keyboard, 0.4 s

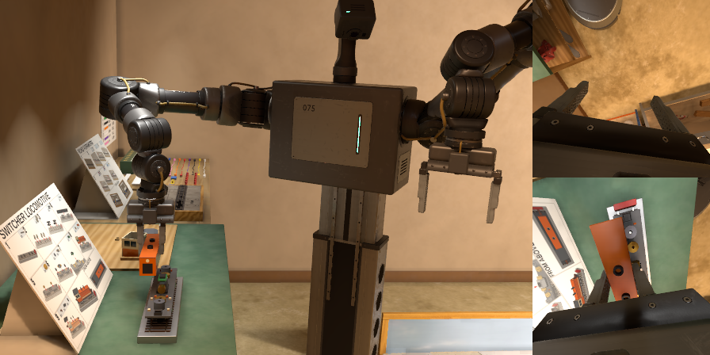R -265 467 1293, 0 100 0, 99 0 10, 38. L 362 256 980, 0 100 0, 89 0 -45, 110. Base. Camera 605, 1 21 98, 100 -4 0

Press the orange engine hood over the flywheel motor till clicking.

R> d1 f5 s7 x12
